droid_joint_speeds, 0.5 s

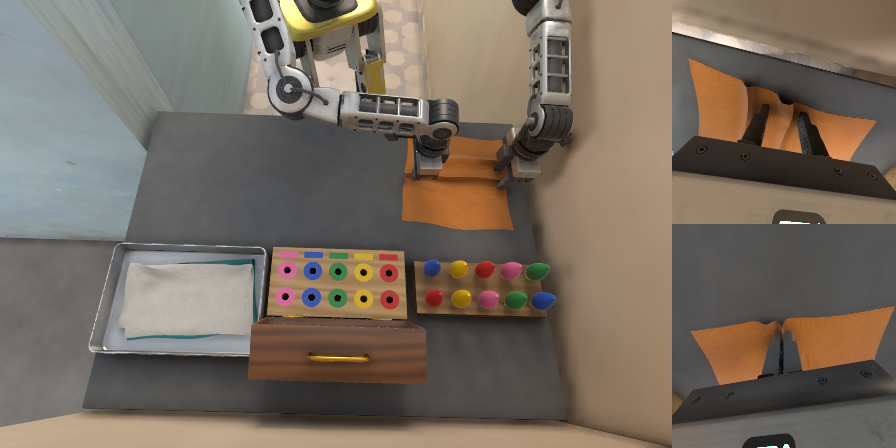R joints 62 9 -74 71 -119 91 -5, 484 -16 794, 0 0 -100, -89 47 0, 2. L joints 76 18 -91 48 -96 77 -87, 580 166 796, 0 0 -100, 88 -47 0, 40. Torso joints 387. Base. Camera 783 -403 1561, -32 18 -93, 44 90 2

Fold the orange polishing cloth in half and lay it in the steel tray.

[0.00, 0.00, 0.00, 0.00, 0.00, 0.00, 0.00, 0.97, 0.03, 0.02, 0.01, 0.04, 0.01, 0.04, 0.02, 0.46, 0.000, 0.000, 0.000, 0.000]
